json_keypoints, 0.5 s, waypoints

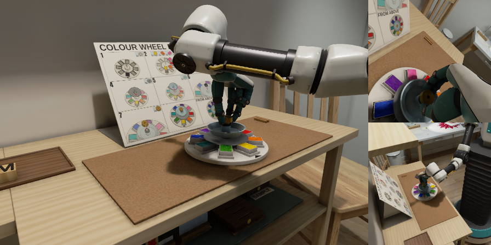R 495 -286 88, 0 -1 -100, -31 -95 0, 22, tips 14 28 124, 24 65 125, 6 65 124, -10 43 56, -22 42 51. Base. Camera 317 296 256, 43 -86 -29, -89 -45 -1
{"arm": {"points": [494.1, -285.6, 207.5, 501.1, -266.3, 87.5, 488.0, -306.2, 87.6], "thumb": [14.0, 27.8, 124.4], "index": [24.1, 64.9, 124.8], "middle": [5.9, 64.7, 124.5], "ring": [-10.1, 43.4, 55.7], "little": [-21.9, 42.0, 50.9]}, "base": [0.0, 0.0, 0.000]}

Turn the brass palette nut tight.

{"arm": {"points": [494.5, -287.3, 208.0, 499.4, -264.4, 88.0, 489.7, -310.4, 88.0], "thumb": [14.1, 24.5, 124.4], "index": [24.0, 68.6, 124.8], "middle": [5.9, 67.9, 124.7], "ring": [-10.4, 42.9, 55.8], "little": [-21.5, 42.0, 51.0]}, "base": [-0.1, 0.0, 0.000]}
